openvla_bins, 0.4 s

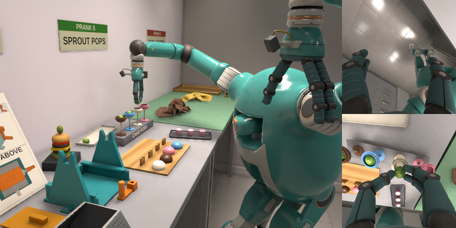R -158 -69 1302, -4 97 25, 7 -25 97, 16, tips 0 -17 145, 12 17 146, -12 17 146. L 239 -17 546, -3 97 26, -35 -25 90, 126, tips 0 75 145, 12 -74 147, -12 -74 147. Base. Camera 1283, 3 -97 -26

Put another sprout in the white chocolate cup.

128 140 131 128 128 128 3 128 128 128 128 128 128 128 128 128 128 128 128 128 128 128 255 128 128 128 128 128 128 128 128 128 128 128 128
